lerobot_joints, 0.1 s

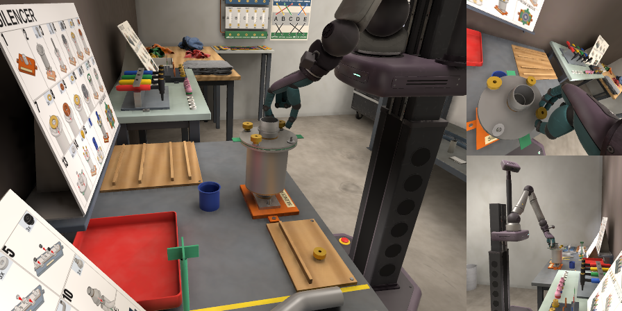R joints -73 39 -33 131 -51 22 138, 365 134 198, 0 1 -100, 74 -67 0, 28, tips 15 26 124, 24 69 125, 6 68 125, -10 40 66, -22 39 59. Torso joints 783. Base. Camera 601 894 469, -14 -90 -42, -99 14 2
{"j1.pos": -73.4, "j2.pos": 38.6, "j3.pos": -33.4, "j4.pos": 131.0, "j5.pos": -51.4, "j6.pos": 21.5, "j7.pos": 138.0, "grip.pos": 29, "thumb_x.pos": 15.3, "thumb_y.pos": 25.6, "thumb_z.pos": 124.3, "index_x.pos": 23.6, "index_y.pos": 68.7, "index_z.pos": 125.2, "middle_x.pos": 6.3, "middle_y.pos": 67.8, "middle_z.pos": 125.1, "ring_x.pos": -9.8, "ring_y.pos": 40.4, "ring_z.pos": 65.8, "little_x.pos": -21.5, "little_y.pos": 39.3, "little_z.pos": 59.3, "t1.pos": 782.8, "forward.pos": 0.0, "left.pos": 0.0, "turn_left.pos": 0.0}

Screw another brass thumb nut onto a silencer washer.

{"j1.pos": -72.9, "j2.pos": 38.7, "j3.pos": -33.2, "j4.pos": 130.7, "j5.pos": -51.5, "j6.pos": 21.6, "j7.pos": 137.7, "grip.pos": 28, "thumb_x.pos": 15.1, "thumb_y.pos": 25.4, "thumb_z.pos": 124.3, "index_x.pos": 23.4, "index_y.pos": 67.3, "index_z.pos": 125.0, "middle_x.pos": 6.0, "middle_y.pos": 67.8, "middle_z.pos": 124.7, "ring_x.pos": -9.8, "ring_y.pos": 40.6, "ring_z.pos": 65.8, "little_x.pos": -21.5, "little_y.pos": 39.3, "little_z.pos": 59.1, "t1.pos": 782.7, "forward.pos": 0.1, "left.pos": 0.0, "turn_left.pos": 0.0}
